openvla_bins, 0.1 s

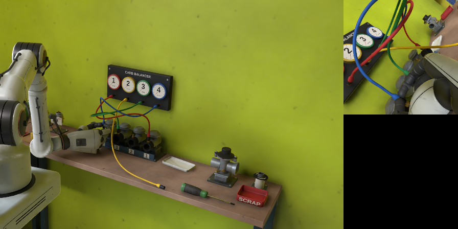R -297 48 1754, 38 -32 87, 92 18 -34, 0, tips 25 52 155, 26 77 157, 10 64 89, -15 61 80, -31 59 73. Base. Camera 724, 7 -95 -32

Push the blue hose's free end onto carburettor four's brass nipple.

128 129 128 128 128 128 0 128 128 128 128 128 128 128 128 128 128 128 128 128 128 128 128 128 128
